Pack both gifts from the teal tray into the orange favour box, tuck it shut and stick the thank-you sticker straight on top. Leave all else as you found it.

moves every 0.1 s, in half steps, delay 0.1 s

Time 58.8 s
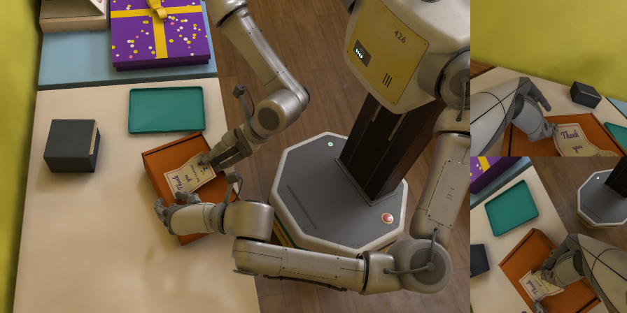C557 R493727397420547463526583550000t517544634i525554635m507555636r489553630e495651472 L473732373461561569589504546015t515471634i516427635m507453580r489456571e599709329

Rr500501500
Rt500499500i500502500m500502500r500502500
hold
Rt500497500i500503500m500503500r500504500
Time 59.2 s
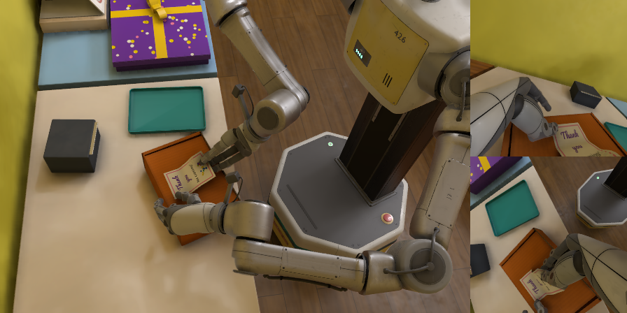C557 R493727397420547463526583550000t517543634i525556636m507557636r489554630e495651472 L473732373461561569589505546015t515471634i516427635m507453580r489456571e599709329

R499496502t499493500i501512501m500508500r500509500
Rt498491500i501514499m500510500r500509500
Ri500514499r500510501
R500500504t499497500i499510498
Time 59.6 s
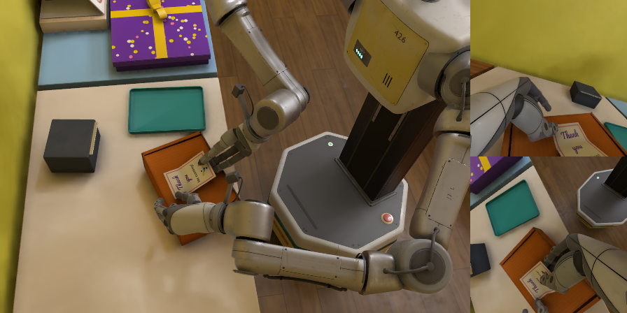C557 R493726396420547463526583550017t516534634i525568635m507566636r489564630e495651472 L473732374461561569589505546015t515472634i516427635m507453580r489456571e599709329

Rr500504501
hold
Ri500501500
Ri500499501
